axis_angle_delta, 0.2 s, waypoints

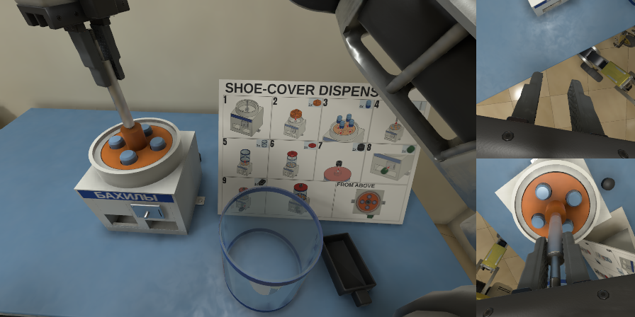R 488 43 320, 0 0 -100, 73 -69 0, 17. L 340 217 332, 8 -15 -98, -89 -46 0, 30. Base. Head -20 44. Camera 117 -28 457, 67 -25 -70, -34 -94 0

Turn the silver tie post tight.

right position: 0.0 0.0 -0.2; rotation: 0.00 0.00 -1.00 20.5; gripper: 0.0
left position: 0.0 0.0 0.0
base: 0.0 0.0 0.0
